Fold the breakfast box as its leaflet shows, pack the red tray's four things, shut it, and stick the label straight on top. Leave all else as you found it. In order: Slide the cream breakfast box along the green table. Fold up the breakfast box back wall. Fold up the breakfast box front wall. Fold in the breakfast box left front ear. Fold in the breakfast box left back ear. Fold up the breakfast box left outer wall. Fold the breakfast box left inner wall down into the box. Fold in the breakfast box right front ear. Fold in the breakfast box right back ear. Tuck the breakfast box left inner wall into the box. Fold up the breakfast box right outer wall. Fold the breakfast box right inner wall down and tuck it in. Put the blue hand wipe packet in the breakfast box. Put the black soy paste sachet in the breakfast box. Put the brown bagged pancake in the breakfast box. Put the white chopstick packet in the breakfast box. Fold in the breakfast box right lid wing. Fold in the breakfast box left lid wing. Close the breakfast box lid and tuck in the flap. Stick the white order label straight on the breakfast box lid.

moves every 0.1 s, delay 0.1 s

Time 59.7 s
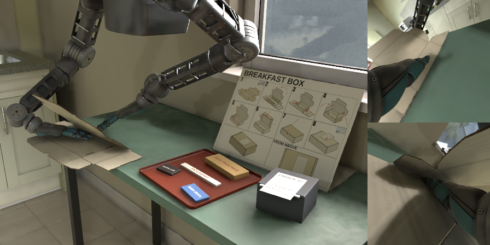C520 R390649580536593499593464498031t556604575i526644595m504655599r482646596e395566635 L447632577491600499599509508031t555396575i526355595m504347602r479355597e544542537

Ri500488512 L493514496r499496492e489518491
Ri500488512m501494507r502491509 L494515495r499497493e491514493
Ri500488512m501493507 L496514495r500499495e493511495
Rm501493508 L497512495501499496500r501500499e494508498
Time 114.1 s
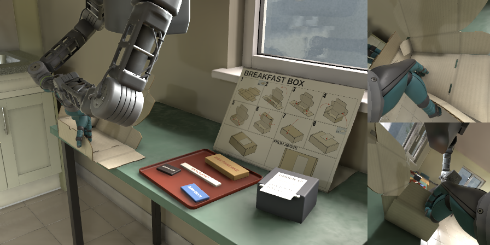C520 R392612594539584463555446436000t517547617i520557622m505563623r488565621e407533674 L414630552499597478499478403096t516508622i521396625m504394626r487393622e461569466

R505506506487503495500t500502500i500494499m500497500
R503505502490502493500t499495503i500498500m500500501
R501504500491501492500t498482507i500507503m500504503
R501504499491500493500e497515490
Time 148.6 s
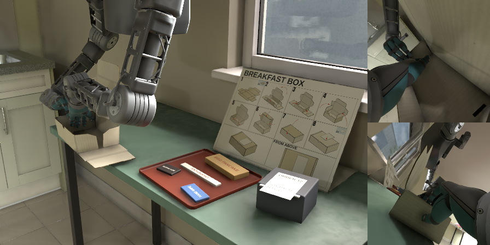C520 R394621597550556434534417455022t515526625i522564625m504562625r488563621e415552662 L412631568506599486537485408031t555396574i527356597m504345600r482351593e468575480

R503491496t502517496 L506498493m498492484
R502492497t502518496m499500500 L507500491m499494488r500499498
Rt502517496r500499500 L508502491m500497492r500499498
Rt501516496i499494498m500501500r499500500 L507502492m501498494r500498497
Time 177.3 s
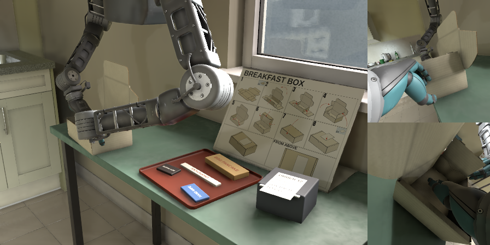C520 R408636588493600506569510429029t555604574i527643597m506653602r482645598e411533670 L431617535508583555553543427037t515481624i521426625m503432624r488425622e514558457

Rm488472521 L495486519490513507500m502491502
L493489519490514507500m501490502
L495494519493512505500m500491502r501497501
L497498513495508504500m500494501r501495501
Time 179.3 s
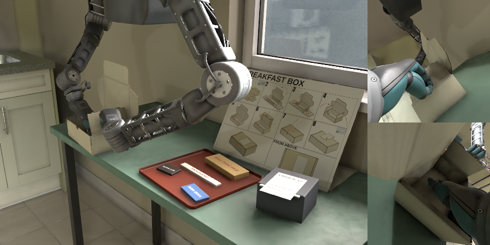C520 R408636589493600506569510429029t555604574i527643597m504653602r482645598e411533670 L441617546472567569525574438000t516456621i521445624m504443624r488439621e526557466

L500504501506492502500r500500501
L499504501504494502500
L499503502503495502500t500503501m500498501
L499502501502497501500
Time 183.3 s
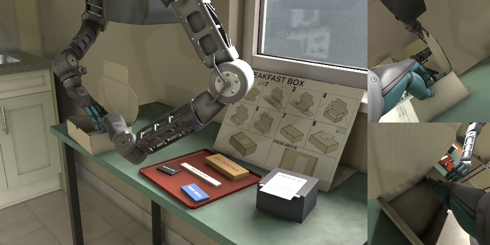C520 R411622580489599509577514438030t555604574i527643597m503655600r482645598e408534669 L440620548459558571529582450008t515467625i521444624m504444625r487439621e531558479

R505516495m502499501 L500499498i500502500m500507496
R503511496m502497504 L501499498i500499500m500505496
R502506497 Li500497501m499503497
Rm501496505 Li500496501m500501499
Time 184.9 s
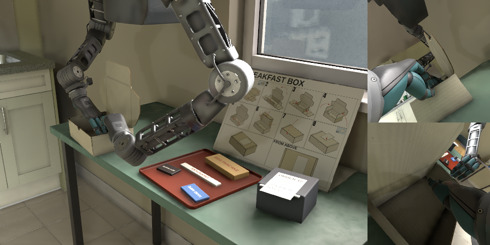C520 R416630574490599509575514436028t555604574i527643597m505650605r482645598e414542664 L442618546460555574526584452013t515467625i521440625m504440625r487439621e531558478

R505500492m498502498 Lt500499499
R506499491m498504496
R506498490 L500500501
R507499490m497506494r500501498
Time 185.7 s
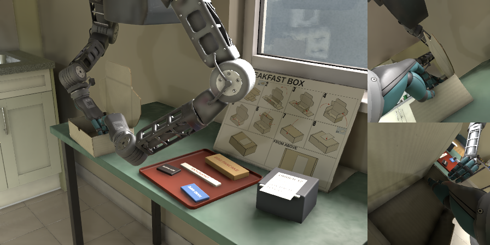C520 R419629569489599508576513436024t555604574i527643597m508643612r484639603e417547661 L442618545461555573527583451015t515470624i521440625m504440625r487439621e532557477

R507501492m493516482r497506494 L498506505
Rm493515482r497506494 L497507505t501491499
Rm494514483r498506494 L497508505
Rr499505494 L497509505t501494499
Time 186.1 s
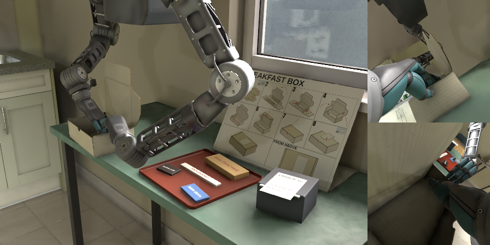C520 R420629568489599509575515436027t555604574i527643597m504649606r482643599e418548659 L443620545461555573527583451012t515466625i521439625m504439625r487439621e531558478

Rm495512484r499505493 L497510505i500502500m500501500
L497510506
Rm495512483 L496510507t501500500i500505499m500504499r500501500
Rm495512484r499506492 L496509507i500507498m500506498
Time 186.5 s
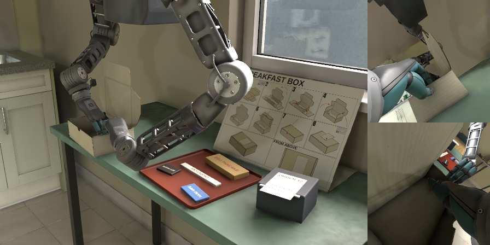C520 R420630568488599510575515436027t555604574i527643597m504650605r482643600e418548659 L443621545460555574526584452012t515462623i521434627m504435627r487437622e530559478

Lt500503501i499509498r500503500
Rm495513484r499506491 Lt500504502i499510498m500508498
Rr499506491 Lt500505502i499511498r501504500
Rm495513483r499506491 Lt500506502i499512497m501509497
Rm495514480r499506490 Lt500506502m501509497
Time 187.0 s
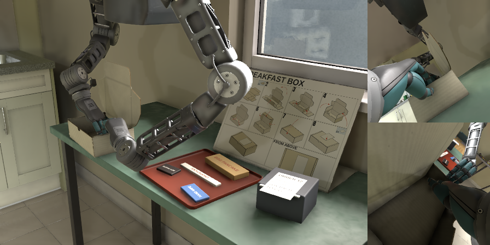C520 R420630568488599510575516436028t555604574i527643597m504650605r482644599e418548659 L443621545460554574526584452012t515462623i521435627m503436627r487438622e530559478

Rr499506490 L497509507t500507502i500512496m501510496r500504499
Rm495513481r499506490 L498506505i500513496
R503496496m495513480r499505490 L500502502
R502496496498499498500m496513480r499505490 L503497498i499512496m500508497r500503499
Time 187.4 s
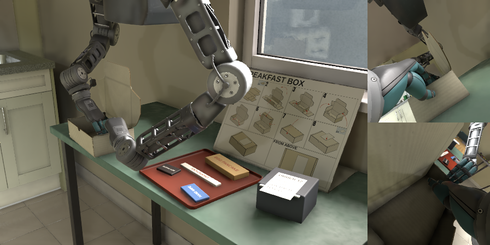C520 R420630569488599511575516436028t555604574i527643597m504652604r482646597e418548659 L442621545460554574526584452018t515471625i521438626m504439626r488439622e530559479

R501496497m497513478r499505490 L506493493t500495499i499511496r500501499e505494491
R499497499498499499500m498511482r501500500 L509490487t500492499r500498500
R498497500m500507487r501497506 L512490483t500489498i500506498m500502499
R501499498m500504492r501495508 L515490481t499491498i500497501m500497501
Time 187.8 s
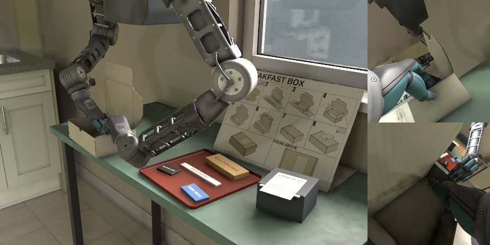C520 R420629568489599509576515437034t555604574i527643597m501663588r481651587e417548659 L445618542461555573526583452010t515472626i520448623m504446623r488441621e533556475

R504500494500499500500m503493512r500497505 L514490481500500501500t500498499i501492503m500494502r500499500
R509500489m503491515r500497505 L511493484i500492503m500494502
R511500487m503489517 L507496490
R511499489 L504498497t500501500i500497500
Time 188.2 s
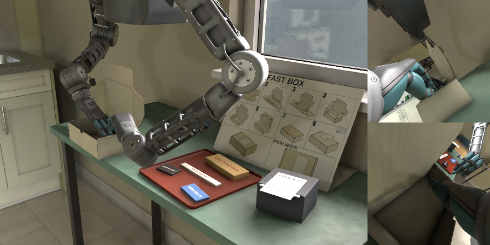C520 R422628565488599509577514438033t555604574i527643597m503660593r482647595e418550658 L450614534460555573526584452009t515465624i521442625m504441625r488440621e538551470

R507498493 L501499499i500499500
R500496501m500497504
R494495508m500499502
R493496510m500499501e498493508
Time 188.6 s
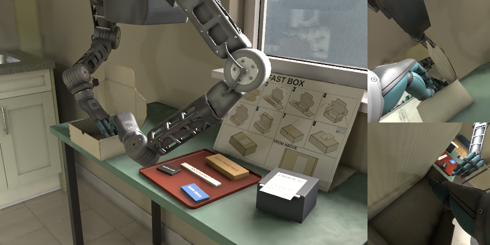C520 R424627563488599509577514438029t555604574i527643597m504654602r482645598e419552656 L451613533460555574526584452011t515466624i521440625m504440625r488439621e539550470

R495497507m500500499
R498498503
Rm500499500
Rm500499500
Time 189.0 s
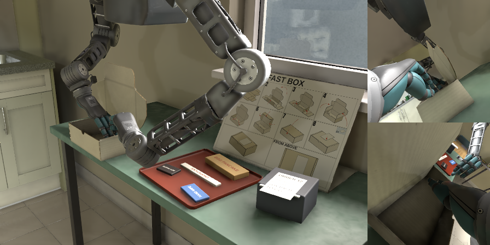C520 R422626566489599509577514438028t555604574i527643597m504651606r482645598e418549658 L451613533460555574526584452011t515466624i521440625m504440625r488439621e539550470

Rm500504495
R500500500 L500500500
R500496500e500495500 L500496500e498495497
R500489500e500487500 L500488500e498488497
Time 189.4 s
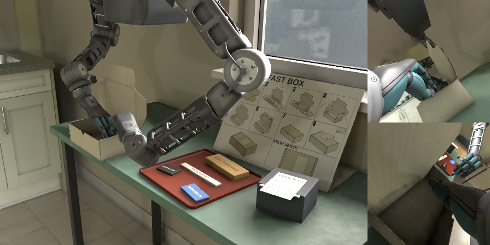C520 R422626566489599509577514438027t555604574i527643597m504650607r482645598e418549658 L451613533460555574526584452011t515466624i521440625m504440625r488439621e539550470

R500481500m500503496e500481500 L500481500e499481499
R500476500m500499500e499478501 L500476501e501478499
R500474501e499478501 L500475500e501477499
R500476500m500504495e500479501 L500476500e501478499
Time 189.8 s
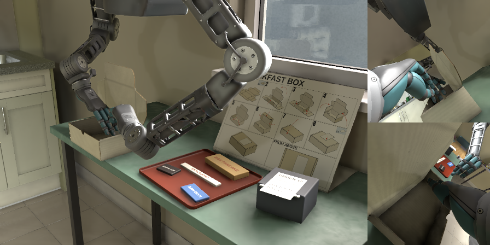C520 R422618566488599509577514438027t555604574i527643597m504650607r482645598e418542659 L451605534460555574526584452011t515466624i521440625m504440625r488439621e539542469

R500479500e500480500 L500479500e500480500
R500481500e500480499 L500481500e499481501
R500481500e500480499 L500481500e499480501
R500480500m500503496e500479500 L500479500e500479500
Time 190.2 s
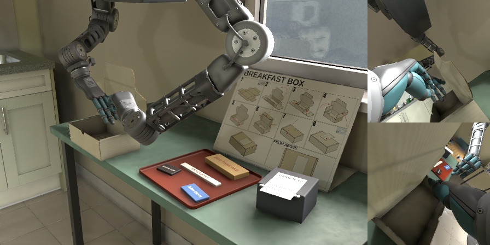C520 R422608566489599509577514438028t555604574i527643597m504651606r482645598e418533659 L451595533460555574526584452011t515466624i521440625m504440625r488439621e539533469

R500480500m500499500e500479500 L500479500e500480500
R500482500e500480499 L500482500e499481501
R500487500m500504495e502482498 L500488500e497484502
R500494500 L500495500e497492502
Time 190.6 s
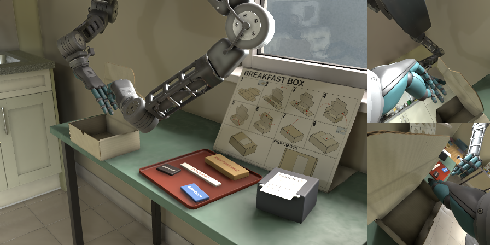C520 R422600566489599509577514438026t555604574i527643597m504648609r482645598e418524659 L451587533460555574526584452011t515466624i521440625m504440625r488439621e539524469

L500499500
hold
Rm500499500
hold
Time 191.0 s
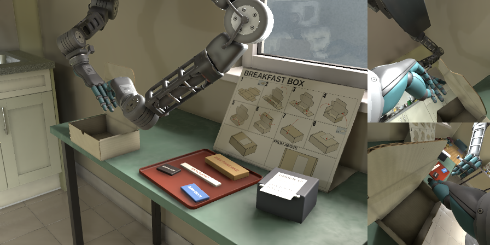C520 R422598566489599509577514438028t555604574i527643597m504651605r482645598e419521658 L451586533460555574526584452011t515466624i521440625m504440625r488439621e538522469

Rm500504495
Rt511492504i500496505m500504495r500498501
Rt523467521i499488513m501493505r501476517
Rt514438538i498473522m501477514r504426518
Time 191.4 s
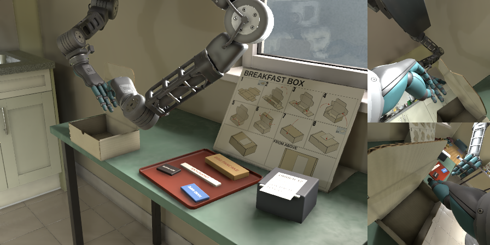C520 R422598566489599509577514438028t557602575i527642598m504650607r482644598e419521658 L451585533460555574526584452011t515466624i521440625m504440625r488439621e538522469

Rt480415545i498472519m502464515r507403482
Rt441414530m501467509r507425454
Rt450445513i499487506r504470453
Rt466471499
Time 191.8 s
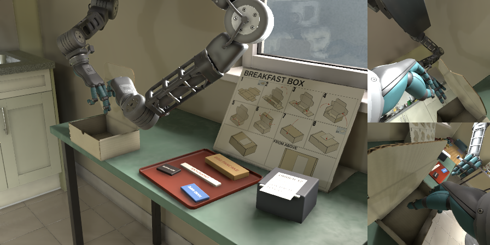C520 R422598566489599509577514438080t551517624i524610622m506613625r489544590e419521658 L451585533460555574526584452011t515466624i521440625m504440625r488439621e538522469

Rt487489497r500500492
R499500501t493505500i500494501m500493500 L500500500500501500500t500507500i500493500m500494500r500494500
R494498504t497511501i500488501m500488500 L502501497499502500500t500519500i500482500m500483500r500484500
R487495508t499514501i500487501m500488500 L505503494497505501500t500524500i500479500m500478500r500478500
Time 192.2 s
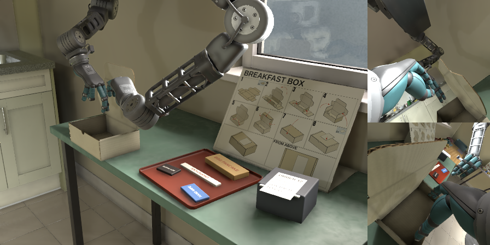C520 R422598566489599509577514438096t516490624i524604625m506605625r490540567e418521659 L451585533460555574526584452014t515468624i521439625m504439625r488438621e538522469

R477492515t500510500i500489500m500488500 L509506489494508502500i500482500m500482500
R470490521500501499500t500509500i500489500m500488500 L512509485491511502500r500490500
R470490522500504497500t500510500i500490500m500488500 L514510483490513503500
R475492520500507495500t500511500i500489500m500488500 L515510483490514503500r500498500
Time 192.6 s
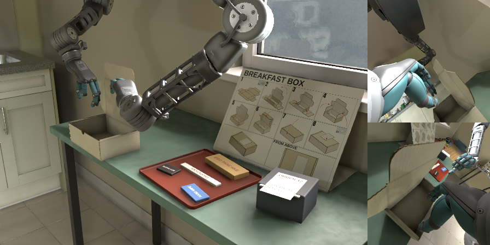C520 R413595572489599509577514437067t515506625i524587626m506589625r490540566e412515663 L455588529467560573518580442059t515490624i521416625m504416625r488417621e537521464

R483494518501511493500t500509500i500489500m500488500e494481512 L516510482490515503500
R489496515501514492500t500509500i500495500m500495500 L516510482490515503500
R492497514501515491500t500502500i500495500m500495500 L517511482489515503500
R492497513500515490500t500503500 L516511484489514503500
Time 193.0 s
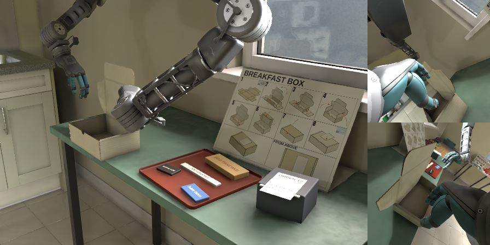C520 R405592580500599510567507427042t515518625i524575626m506575625r490540566e408506669 L462593521480570569500570429062t515492624i521415625m504415625r488415621e533518456

R492497513500515490500t500502499i500496499r500500499 L515511485490514503500
R493497514501515490500t500508498i500495499m500495499r500500498 L516511485490515503500
R493497514501515491500t500501500i500501500m501500500r500500499 L516510486489515503500
R492498514500515491500i500502500m500501500r500500501 L515510486489514503500
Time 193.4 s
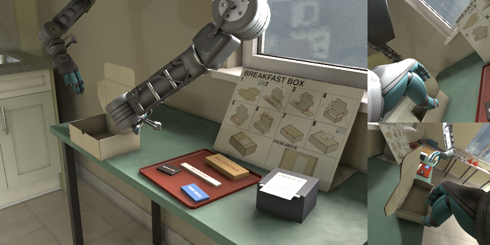C520 R403591585517598509550499413034t515522624i524570625m506572625r490540565e408500672 L470598514490579561480558421062t515492624i521415625m504415625r488415621e531516450

R493498514500515490500r500500501 L516511487490514503500
R493497514500515490500m500501500 L516511486490514503500
R493497514501515490500 L516511486489515503500
R493498514501515490500 L516510487489515503500
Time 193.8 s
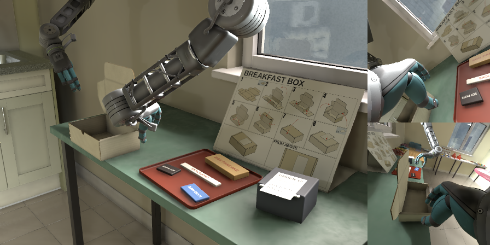C520 R400589591533594503528493404036t515521625i524572625m506572625r490540566e410495675 L477603507498587549461544419062t515492624i521415625m504415625r488415621e529514447

R493498514501515491500 L516510487490514503500
R493498514500515491500 L517511487490514503500
R493497514500515490500 L516511487489514503500
R493497514501515490500 L516511487489514503500
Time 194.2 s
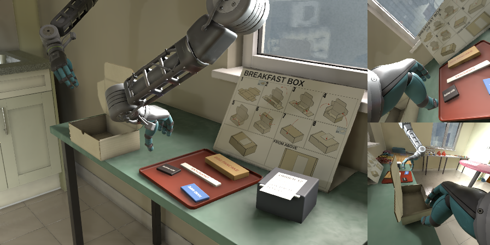C520 R397588597546589495504492400036t515521625i524572625m506572625r490540566e416494677 L485608501503594534442529424062t515492624i521415625m504415625r488415621e528512444

R494498514501515490500 L516511486489514503500
R494498514500515491500 L517511487490514503500
R494498515500515491500 L517511487490515503500
R494498514501515490500 L517511487489514503500
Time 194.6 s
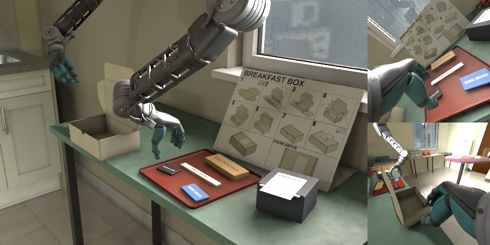C520 R395587603556581484481494402036t515521625i524572625m506572625r490540566e422493678 L492613494504598518425515435062t515492624i521415625m504415625r488415621e528511443

R494498512501513491500 L518512485490513503500
R495499510500510493500e512503499 L520513482492511502500
R498499507500507496500e513506497 L522514478494508502500
R499500503500504498500e511506497 L523514476496505501500
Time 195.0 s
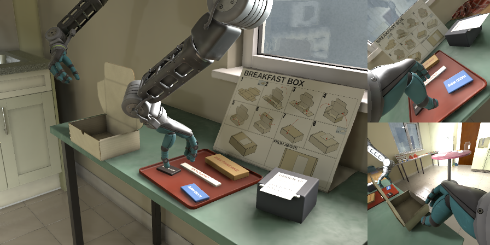C520 R392586608562573473462498408036t515521625i524572625m506572625r490540566e427494678 L500618487502600504414504450062t515492624i521415625m504415625r488415621e529510443

R500500501 L519511480
L512508486
L506504493
hold
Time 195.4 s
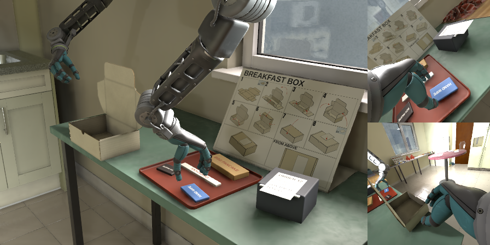C520 R392585609562572470458499409036t515521625i524572625m506572625r490540566e430495677 L508623479501600500411501454062t515492624i521415625m504415625r488415621e530507441

hold
hold
hold
L500505499
L500511499
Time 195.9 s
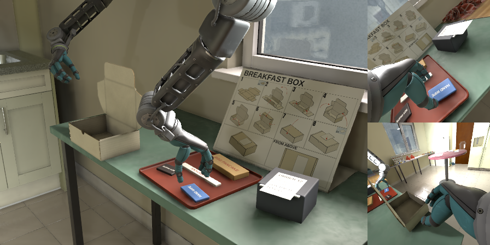C520 R392586609562572470458499409036t515521625i524572625m506572625r490540566e430495677 L508623478501600500411501454062t515492624i521415625m504415625r488415621e531507441

L500516499
L500518499
L500516499
L500512500
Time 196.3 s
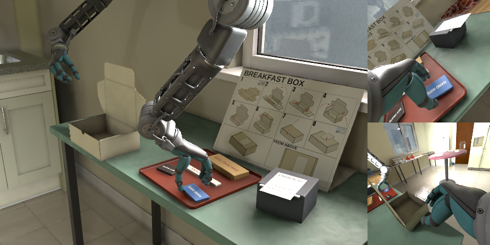C520 R392586609562572470458499409036t515521625i524572625m506572625r490540566e430495677 L508630477501600500411501454062t515492624i521415625m504415625r488415621e529511444

L500508500
L500505500
L500505500501499500500
hold
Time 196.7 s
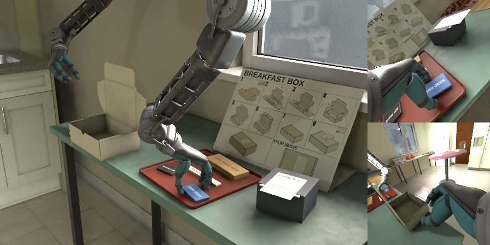C520 R392586608562572470458499409036t515521625i524572625m506572625r490540566e430495677 L508632477501600500411501454062t515492624i521415625m504415625r488415621e528513445

L500505500500500500500t500499501
hold
Lm500499501
hold
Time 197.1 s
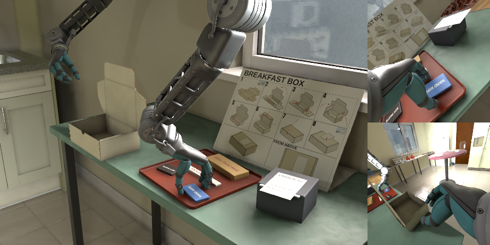C520 R392586608562572470458499409036t515521625i524572625m506572625r490540566e430495677 L509632477500600500412500453062t515492624i521415625m504415625r488415621e529513445

L499503500t501499500i501500500
L499502500
L500501500
hold
Li499500500
Lm500499500
Lt500495500i500505500m500505500r500505500
Li500505500
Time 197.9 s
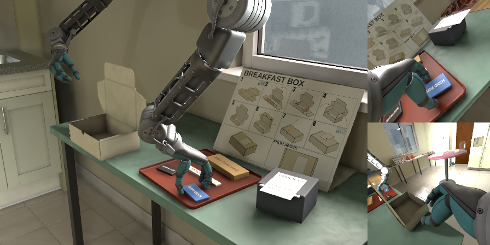C520 R392585609562572470458499409036t515521625i524572625m506572625r490540566e430495677 L508632477501600500412501453061t515491624i521415625m504415626r488415621e529513445

Li500505500r500505500
Lt500495500i500505500m500505500r500505500
Li500505500m500505500r500505500
Lt500495500i500505500m500505500r500505500
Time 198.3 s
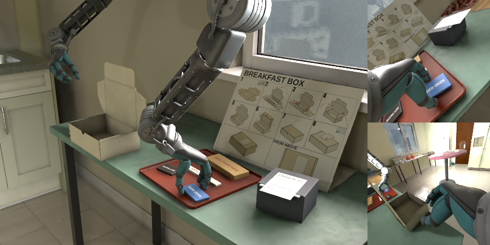C520 R392586609562572470458499409036t515521625i524572625m506572625r490540566e430495677 L508632477501600500412501453052t515489624i521422625m504421625r488422622e529513445

Lt500495500i500505500m500505500r500505500
Lt500495500i500505500m500505500r500505500
Lt500495500i500505500m500505500r500505500
Lt500495500i500505500m500505500r500505500
